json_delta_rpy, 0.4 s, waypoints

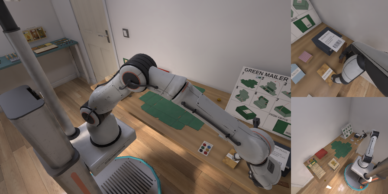R 357 -622 49, 29 40 -87, 22 -91 -35, 52, tips 22 16 177, 22 117 178, 9 62 105, -14 57 94, -31 56 85. Base. Camera -174 -594 749, 55 58 -60, 67 -74 -10

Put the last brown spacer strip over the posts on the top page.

{"arm": {"position": {"x": -0.4, "y": -1.5, "z": -2.5}, "rotation": {"roll": -0.2, "pitch": -0.1, "yaw": -0.1}, "thumb": {"thumb_x": -0.1, "thumb_y": -0.6, "thumb_z": 0.0}, "index": {"index_x": 0.0, "index_y": 0.2, "index_z": 0.0}, "middle": {"middle_x": 0.0, "middle_y": 0.0, "middle_z": 0.1}, "ring": {"ring_x": 0.0, "ring_y": 0.0, "ring_z": 0.1}, "little": {"little_x": 0.1, "little_y": -0.1, "little_z": -0.3}}}
